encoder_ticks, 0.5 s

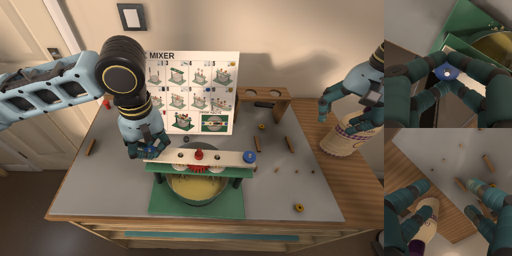R joints 103 75 -82 111 101 -108 -11, 412 -335 1124, 0 0 -100, 65 76 0, 40, tips 18 -28 131, 19 28 131, -19 28 131, -19 -28 131. L joints 87 40 -75 122 95 -102 -161, 370 102 1061, 0 0 -100, 45 -89 0, 0, tips 19 6 128, 19 -9 130, -19 -2 126, -19 7 128. Torso joints 732. Base. Head 0 50. Camera 131 0 1428, 64 0 -77, 0 -100 0
3225,2897,1112,3314,3195,823,1922,40,18,-28,131,19,28,131,-19,28,131,-19,-28,131,3037,2506,1193,3435,3126,887,211,0,19,6,128,19,-9,130,-19,-2,126,-19,7,128,732,0,0,2048,2050,2617

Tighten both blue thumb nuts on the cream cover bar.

3225,2897,1112,3314,3195,823,1922,40,18,-27,131,19,29,131,-19,28,131,-19,-28,131,3035,2505,1190,3436,3124,890,214,0,19,9,129,19,-5,128,-19,-7,129,-19,6,128,732,0,0,2048,2050,2617
